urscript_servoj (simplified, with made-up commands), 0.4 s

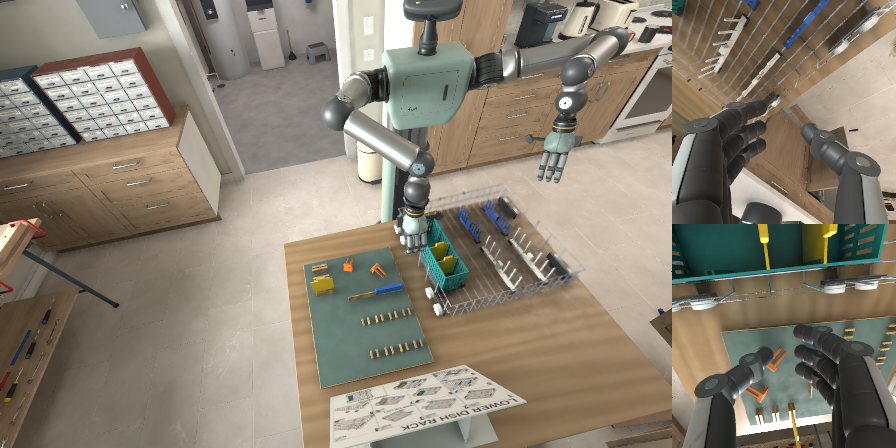R joints 107 23 -119 90 -66 9 147, 602 -147 167, 11 -2 -99, 98 15 11, 21, tips 0 -20 145, 23 19 147, 0 19 147, -23 19 147. L joints 135 69 -120 128 -82 5 107, 471 341 301, 28 1 -96, -73 65 -21, 35, tips 0 27 145, 23 -26 146, 0 -26 146, -23 -26 147. Torso joints 834. Base. Camera 1220 -365 1014, -66 -3 -75, 6 99 -10
right: servoj([1.8645, 0.4078, -2.0789, 1.5677, -1.1519, 0.1553, 2.5721])
right: rq_move(212)
right: set_thumb([0.000, -0.020, 0.145])
right: set_index([0.023, 0.019, 0.147])
right: set_middle([0.000, 0.019, 0.147])
right: set_ring([-0.023, 0.019, 0.147])
left: servoj([2.3486, 1.1999, -2.0870, 2.2388, -1.4251, 0.0935, 1.8706])
left: rq_move(183)
left: set_thumb([0.000, 0.027, 0.145])
left: set_index([0.023, -0.026, 0.146])
left: set_middle([0.000, -0.026, 0.146])
left: set_ring([-0.023, -0.026, 0.147])
set_torso([0.834])
set_base([0.000, 0.000, 0.0000])

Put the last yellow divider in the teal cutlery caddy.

right: servoj([1.8787, 0.5978, -2.1548, 1.4840, -1.1248, 0.2034, 2.3135])
right: rq_move(211)
right: set_thumb([0.000, -0.021, 0.144])
right: set_index([0.023, 0.018, 0.147])
right: set_middle([0.000, 0.018, 0.147])
right: set_ring([-0.023, 0.018, 0.147])
left: servoj([2.3469, 1.2012, -2.0886, 2.2385, -1.4241, 0.0909, 1.8696])
left: set_thumb([0.000, 0.028, 0.145])
set_base([0.000, 0.000, 0.0003])
